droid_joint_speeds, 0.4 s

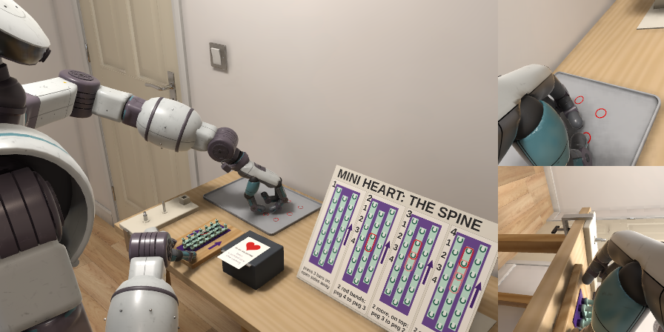R joints 25 14 -50 127 13 -53 -62, 463 191 29, 76 21 -62, -21 98 7, 44, tips 13 15 151, 21 103 153, 8 55 93. L joints 100 52 -101 90 75 -30 19, 785 234 10, -4 -10 -99, -88 47 -2, 0, tips 24 -43 133, 27 -73 136, 9 -54 93. Torso joints 476. Camera 20 -893 832, 48 76 -44, 83 -55 -5

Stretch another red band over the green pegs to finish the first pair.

[0.00, 0.00, 0.00, 0.00, 0.00, 0.00, 0.00, 0.76, 0.000, 0.003, 0.003, 0.000, 0.000, 0.000, 0.000, 0.000, 0.000, -0.04, -0.01, 0.01, -0.02, -0.01, 0.04, 0.00, 1.00, 0.000, 0.000, 0.000, 0.000, 0.000, 0.000, 0.000, 0.000, 0.000, 0.000]
